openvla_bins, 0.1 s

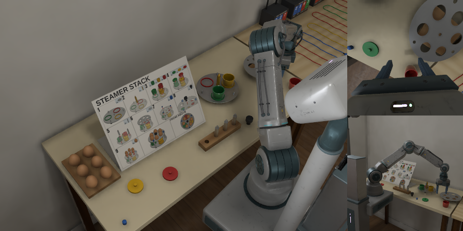R 473 -190 1634, 0 66 75, 19 -73 65, 71. Base. Camera 1187, 0 -66 -75

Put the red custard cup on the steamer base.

144 130 129 128 128 128 164 128 128 128
